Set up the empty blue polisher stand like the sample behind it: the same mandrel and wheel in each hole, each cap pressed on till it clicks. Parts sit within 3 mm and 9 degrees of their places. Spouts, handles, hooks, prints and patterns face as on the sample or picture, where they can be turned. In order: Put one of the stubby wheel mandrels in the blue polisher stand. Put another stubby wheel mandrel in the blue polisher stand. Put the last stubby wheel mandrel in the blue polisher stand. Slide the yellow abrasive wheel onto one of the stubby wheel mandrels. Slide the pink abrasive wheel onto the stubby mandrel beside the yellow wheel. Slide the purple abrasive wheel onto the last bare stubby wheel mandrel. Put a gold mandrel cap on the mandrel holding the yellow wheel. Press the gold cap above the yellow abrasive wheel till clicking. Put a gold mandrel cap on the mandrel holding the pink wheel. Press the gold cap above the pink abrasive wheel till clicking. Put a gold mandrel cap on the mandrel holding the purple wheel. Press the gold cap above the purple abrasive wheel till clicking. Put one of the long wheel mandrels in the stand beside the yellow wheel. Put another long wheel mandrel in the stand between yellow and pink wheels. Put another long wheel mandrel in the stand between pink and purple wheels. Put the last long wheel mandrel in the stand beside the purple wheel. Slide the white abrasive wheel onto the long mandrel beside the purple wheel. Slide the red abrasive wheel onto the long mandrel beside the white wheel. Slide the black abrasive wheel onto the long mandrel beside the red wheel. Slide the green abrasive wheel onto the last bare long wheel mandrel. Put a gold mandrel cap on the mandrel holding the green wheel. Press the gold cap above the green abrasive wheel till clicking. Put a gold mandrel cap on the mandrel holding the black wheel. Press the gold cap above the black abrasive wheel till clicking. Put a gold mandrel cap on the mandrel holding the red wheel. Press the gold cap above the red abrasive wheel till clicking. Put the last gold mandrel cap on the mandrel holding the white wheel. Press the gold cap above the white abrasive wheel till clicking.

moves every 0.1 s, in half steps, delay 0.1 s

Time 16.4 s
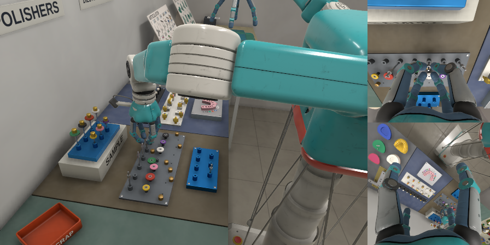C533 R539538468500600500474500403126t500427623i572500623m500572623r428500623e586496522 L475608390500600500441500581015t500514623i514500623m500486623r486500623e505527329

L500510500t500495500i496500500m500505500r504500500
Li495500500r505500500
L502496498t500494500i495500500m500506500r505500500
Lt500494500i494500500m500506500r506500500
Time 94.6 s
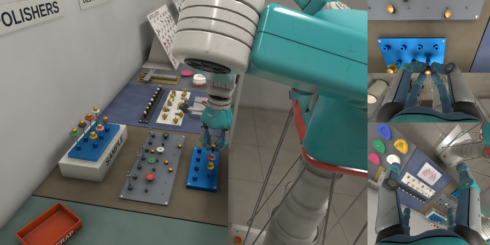C533 R539538468500600500474500403126t500427623i572500623m500572623r428500623e587496522 L522605383500600500441500581017t500515624i515500623m500485624r485500624e508513323

L502486498
L502476496t500494500i496500500m500505500r505500500
L502480498i495500500m500506500r506500500
L502490498t500493499i495500499m500506499
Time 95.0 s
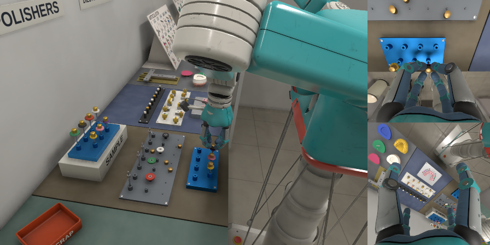C533 R539538468500600500474500403126t500427623i572500623m500572623r428500623e587496522 L522603383500600500441500581015t500514624i514500623m500486624r485500624e508512322

Lt500493499i494500499m500507499r507500499
L500500500t500494499i495500500m500506499r506500499
L502504498t500495500m500505500r506500500
L502510498i494500500m500505499r506500499
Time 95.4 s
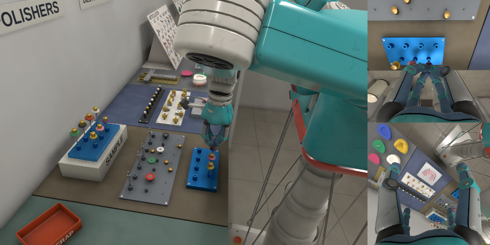C533 R539538468500600500474500403126t500427623i572500623m500572623r428500623e587496522 L522602383500600500441500581001t500507624i509500623m500492624r491500624e508511321

L502512496t500496498i494500497m500506497r507500497
L501518494t500492495i489500494m500511494r512500493
L501524494
L499526494
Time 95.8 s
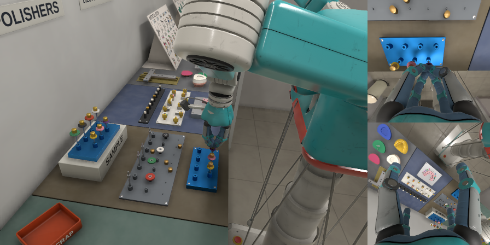C533 R540537468500600500474500403126t500427623i572500623m500572623r428500623e587496522 L522603383499600500441499581000t500506624i508500624m500493624r492500624e508512321

L501526492r511500494
hold
hold
hold
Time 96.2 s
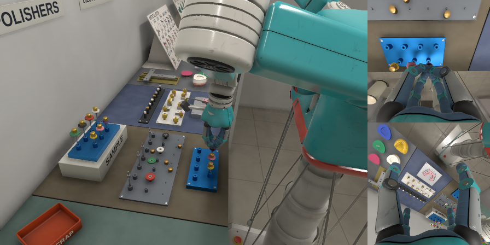C533 R540538468500600500474500403126t500427623i572500623m500572623r428500623e587496522 L523603382499600501441499581000t500506623i508500624m500493624r492500624e508513321

L500510496
L500496500
L500484502t500497498i494500496m500506496r507500496e504486502
L498472500t500503499i501500498m500498498r499500498e506478497
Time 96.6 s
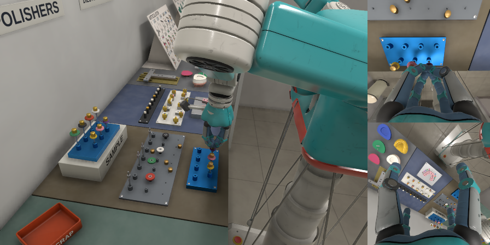C533 R540538468500600500474500403126t500427623i572500623m500572623r428500623e587496522 L522603382500600500441500581000t500506624i508500624m500493624r492500624e508512321

L485464490t500508499i506500499m500493499r494500499
L464466478i506500500m500493500
L438478464t500506500r495500500
L419488456
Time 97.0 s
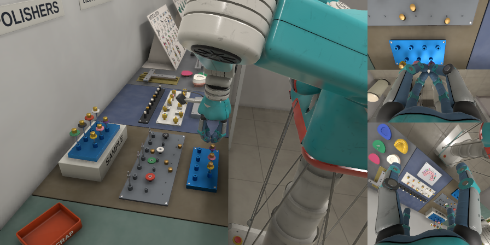C533 R540537468500600500474500403126t500427623i572500623m500572623r428500623e587496522 L518597380500600500441500581009t500512623i511500623m500489622r489500623e510508317

L411494449
L409496449m500499500
L409498449
L409498449
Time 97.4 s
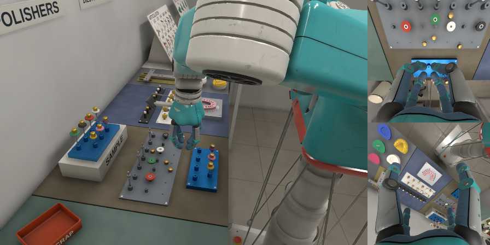C533 R540538468500600500474500403126t500427623i572500623m500572623r428500623e587496522 L500595370500600500441500581015t500514623i514500623m500486623r486500623e512510305

L409498449
L413498451e501512488
L421500454e499512494
L434504462e496514500
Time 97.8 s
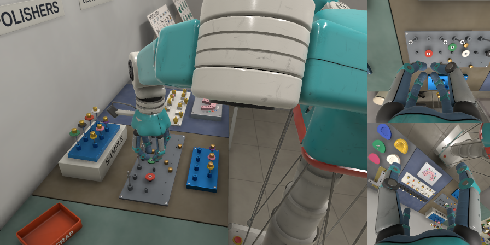C533 R539538468500600500474500403126t500427623i572500623m500572623r428500623e587496522 L480596359501600500441501581015t500515623i514500623m500486623r486500623e513514300

L455510474
L478514485
L491506495
hold
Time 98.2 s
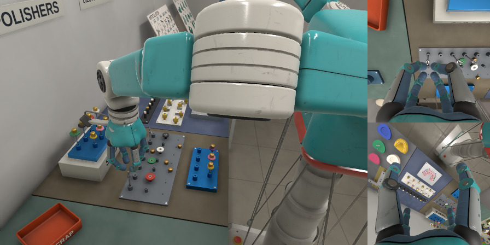C533 R539538468500600500474500403126t500427623i572500623m500572623r428500623e587496522 L469598353500600500441501581015t500515623i514500623m500486623r486500623e512517300

L502498500
hold
hold
L502512500
L500526500
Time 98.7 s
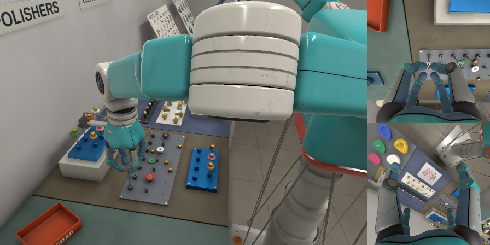C533 R539538468500600500474500403126t500427623i572500623m500572623r428500623e587496522 L469599353500600500441500581015t500515623i514500623m500486623r486500623e512517300

L500530498
L500524500
L502516500
L502508500t500496500i495500500m500504500r504500500
